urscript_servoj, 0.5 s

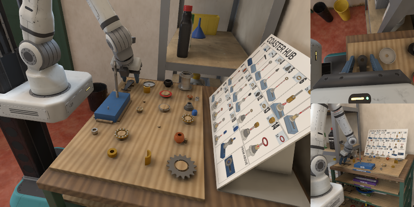R joints 7 12 137 46 44 48, 407 67 894, 2 50 -87, 100 -4 0, 47. Torso joints 431. Camera 618 -668 1241, -11 84 -52, 99 16 4
servoj([0.1287, 0.2145, 2.3842, 0.7964, 0.7719, 0.8345])
rq_move(146)
set_torso([0.431])

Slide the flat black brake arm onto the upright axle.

servoj([0.1326, 0.2156, 2.3870, 0.8088, 0.7712, 0.8173])
rq_move(192)
